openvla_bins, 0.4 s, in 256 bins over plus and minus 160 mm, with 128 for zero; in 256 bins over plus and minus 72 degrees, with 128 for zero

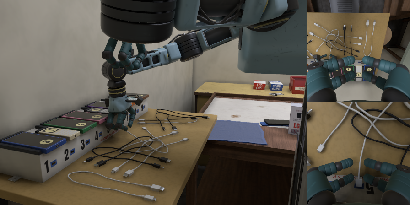R -107 102 937, 12 95 29, -36 32 -88, 19, tips 19 -18 109, 19 17 108, -19 17 108, -19 -18 108. L -68 -73 635, -6 96 27, -36 23 -90, 13, tips 19 14 109, 19 -14 109, -19 -14 109, -19 15 109. Base. Camera 1199, -1 -97 -24

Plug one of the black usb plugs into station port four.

131 121 126 129 128 130 67 128 126 127 128 128 128 128 127 128 128 129 128 128 130 130 127 124 127 28 128 128 128 128 128 128 128 128 128 128 128 128 128 128 128
